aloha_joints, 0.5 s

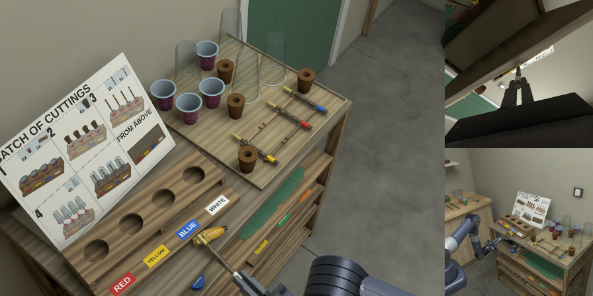R joints -26 85 92 23 -100 -166, 590 166 0, 97 5 22, -10 96 26, 12. Torso joints 492. Base. Camera 273 550 1139, 43 -43 -79, -70 -71 1
[-0.460, 1.482, 1.604, 0.408, -1.742, -2.893, 0.11, 0.492, 0.000, 0.000, 0.000]

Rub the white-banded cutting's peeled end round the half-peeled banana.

[-0.460, 1.482, 1.605, 0.412, -1.744, -1.870, 0.00, 0.492, 0.000, 0.000, 0.000]
